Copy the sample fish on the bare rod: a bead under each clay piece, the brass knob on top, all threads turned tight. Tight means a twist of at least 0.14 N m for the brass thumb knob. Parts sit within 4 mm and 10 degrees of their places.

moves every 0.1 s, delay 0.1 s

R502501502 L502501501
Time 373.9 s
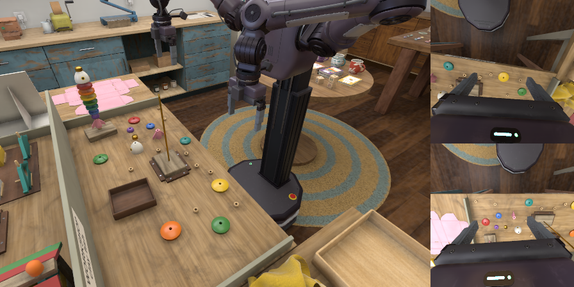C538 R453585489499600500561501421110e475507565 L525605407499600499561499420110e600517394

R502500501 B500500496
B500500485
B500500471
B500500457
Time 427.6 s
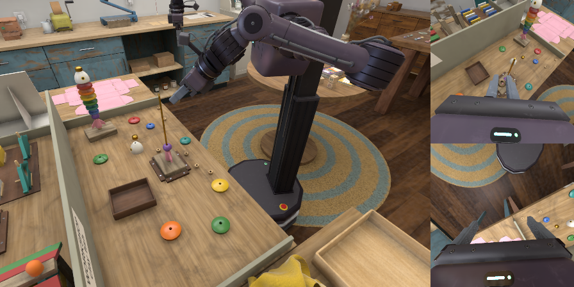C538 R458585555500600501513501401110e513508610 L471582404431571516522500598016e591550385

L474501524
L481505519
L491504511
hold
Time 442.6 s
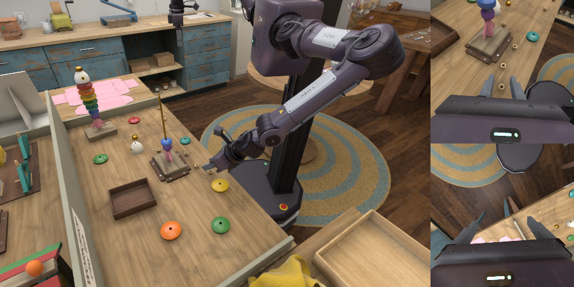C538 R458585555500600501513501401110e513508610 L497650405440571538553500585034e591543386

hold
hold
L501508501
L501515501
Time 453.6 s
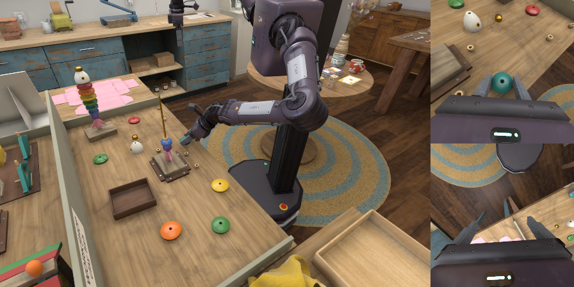C538 R458585555500600501513501401110e513508610 L469657452431571515521500598047e562579386

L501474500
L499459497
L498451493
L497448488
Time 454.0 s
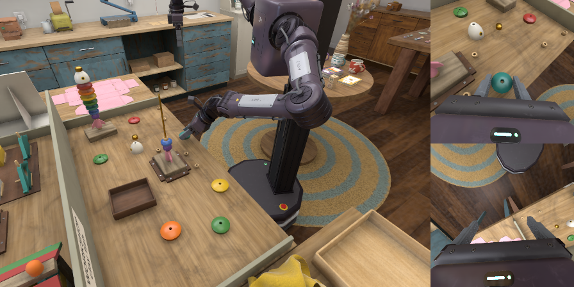C538 R458585555500600501513501401110e513508610 L468647451431571515521500598047e564573384

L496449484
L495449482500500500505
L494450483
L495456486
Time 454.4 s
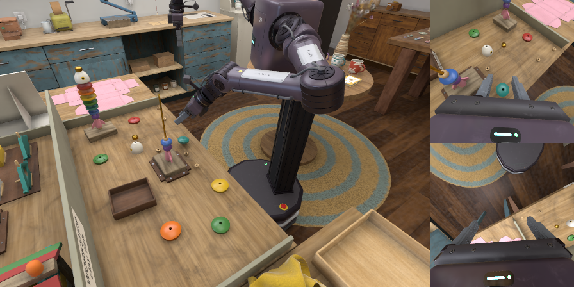C538 R458585555500600501513501401110e513508610 L467624444431571515521500598042e568561382

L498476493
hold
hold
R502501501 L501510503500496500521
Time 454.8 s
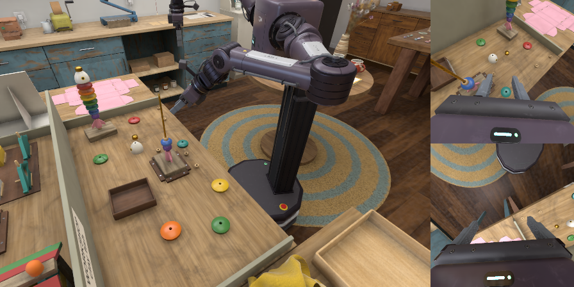C538 R458585555500600501513501401110e513508610 L465612440431571515521500598043e570557381

R502501501 L502521505500492500500
L502532507500487500500
L501541508500484500500
L501545509500483500500
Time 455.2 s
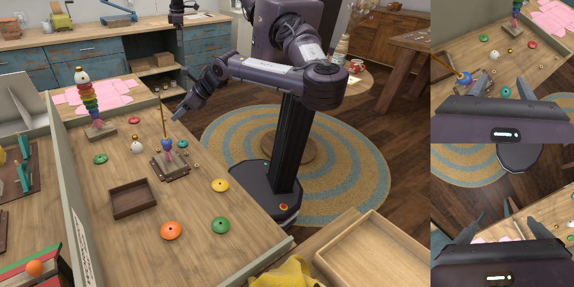C538 R458585554500600501513501401110e513508610 L466620441430571507510500599064e566562382

L502545509500483500500
L503544509499483500500
L504542508499483500500
L503533507500487500500
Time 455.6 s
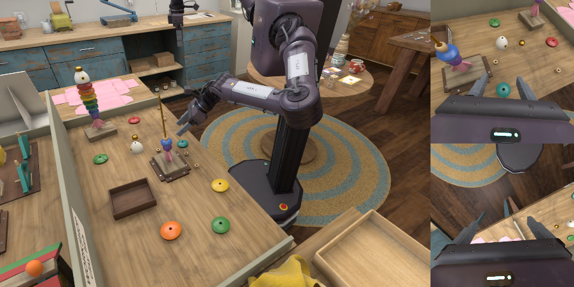C538 R458585554500600501513501401110e513508610 L466640444430571489484500599064e558577386

L502523505500491501500
L501511503500495501500
hold
L501501501
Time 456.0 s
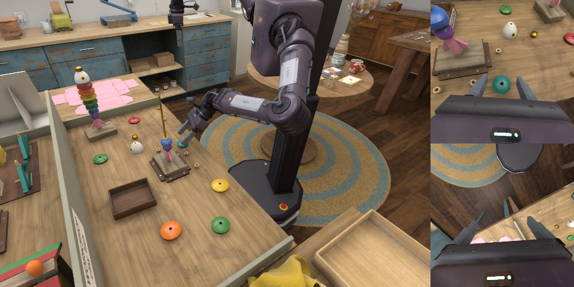C538 R458585554500600501513501401110e513508610 L467650446433571479470500595064e554584390

hold
hold
L501508502
L501516502
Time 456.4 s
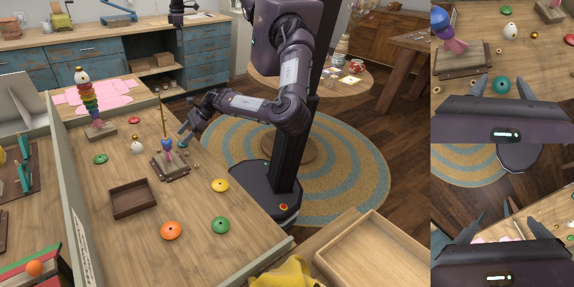C538 R458585554500600501513501401110e513508610 L467650445433571479470500595064e554584389

L501517502
L501513501
L502507502
L502503502
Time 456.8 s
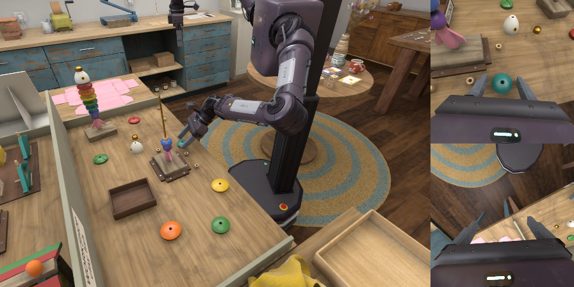C538 R458585554500600501513501401110e513508610 L466656445433571479470500595064e552585390

hold
L501501502499500501479
hold
L501501502500500500500
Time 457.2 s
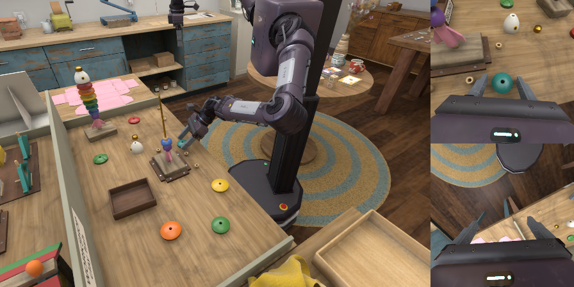C538 R458585554500600501513501401110e513508610 L466657446433571478470500595064e551585390

hold
hold
hold
hold
L502501501500500500495
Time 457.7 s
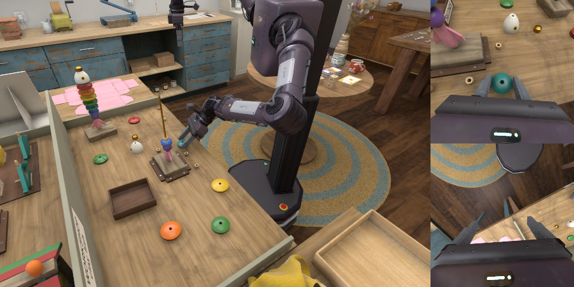C538 R458585554500600501513501401110e513508610 L466657446433571479470500595047e551585390

hold
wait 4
L502502503
hold
hold
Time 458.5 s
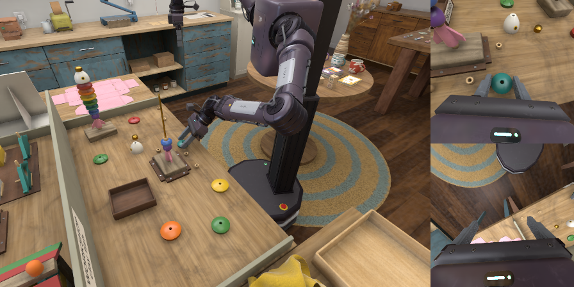C538 R458585554500600501513501401110e513508610 L466657446433571479470500595047e552585390

hold
L501489502
L501475502500501501500
L500464499500503501500
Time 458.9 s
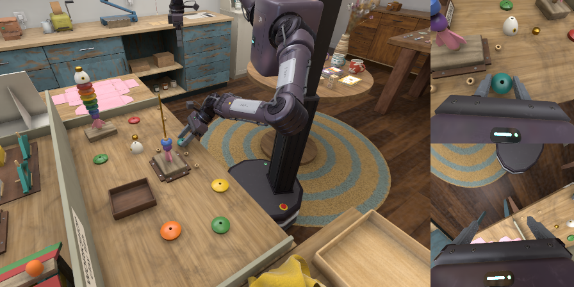C538 R458585554500600501513501401110e513508610 L466653446433571479470500595047e552585390

L500457496500504500500
L499453493500506500500
L497451489499509500500
L496450487499511499500
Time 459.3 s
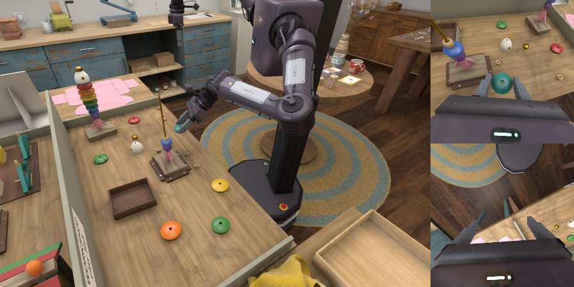C538 R458585554500600501513501401110e513508610 L466634443430570485478499598047e558583388

L497449487499511499500
L497448488500511499500
L497448489500511499500
L496448489500511500500
